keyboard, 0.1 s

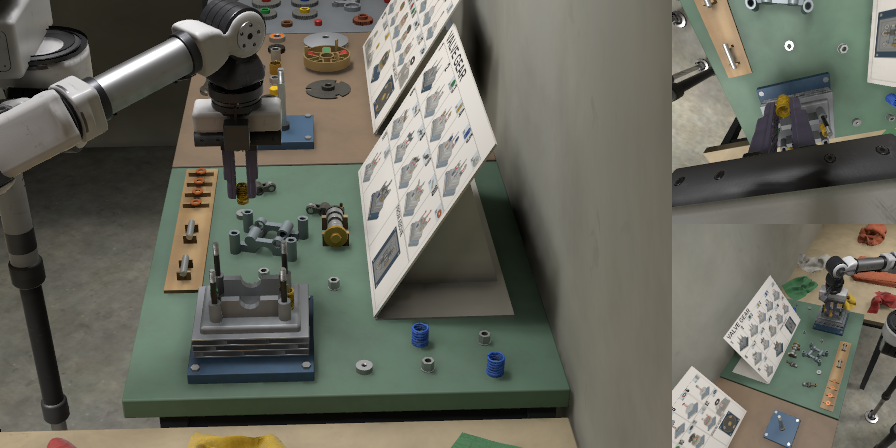R -133 715 1294, 0 100 0, 100 0 3, 15. Base. Camera 890, -1 51 86, 100 1 0

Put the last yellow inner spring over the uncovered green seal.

> a7 r6 s22 x15
